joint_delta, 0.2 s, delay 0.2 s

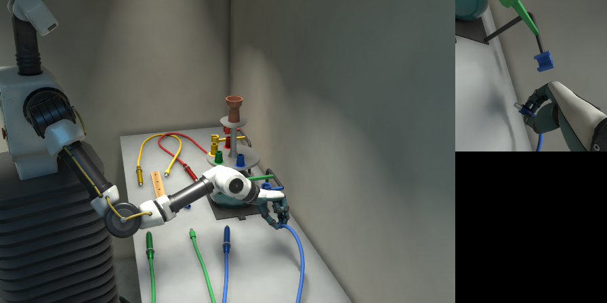R joints 20 35 90 23 -55 -21, 571 -495 121, 25 -42 -87, 95 26 15, 11, tips 14 34 124, 23 61 126, 4 58 126, -10 41 57, -22 42 52. Torso joints 330. Base. Camera -134 -1400 922, 45 78 -44, 87 -50 1

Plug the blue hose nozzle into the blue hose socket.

R549540502654503212489t504527488i498485494m501485492r499502499l500500499 B500500500
